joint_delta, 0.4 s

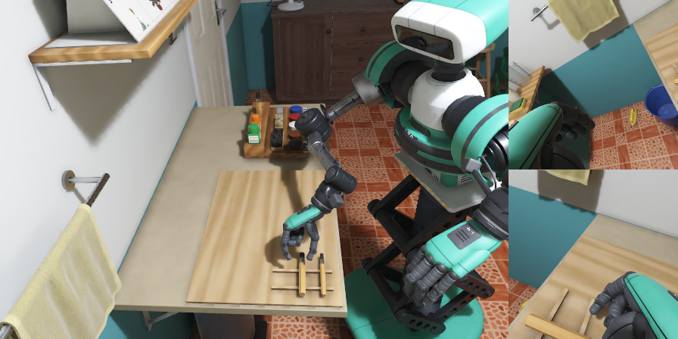R joints 64 14 -80 104 16 -87 111, 479 112 63, 15 39 -91, 94 -34 1, 23, tips 15 21 124, 15 73 125, 6 43 74, -10 40 66, -21 39 60. L joints -8 53 59 134 75 -105 11, 334 419 263, 0 0 -100, -100 2 0, 85, tips 15 3 125, 21 -97 125, 4 -97 125, -12 -97 122, -28 -98 106. Torso joints 240. Base. Camera 718 800 857, -17 -80 -58, -96 26 -8

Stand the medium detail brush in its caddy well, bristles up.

R486462492452469543529499t500500500i500500500m500500500r500500499l500500500 L500500500500500500500499i500500500m500500500r500501500 B500500500
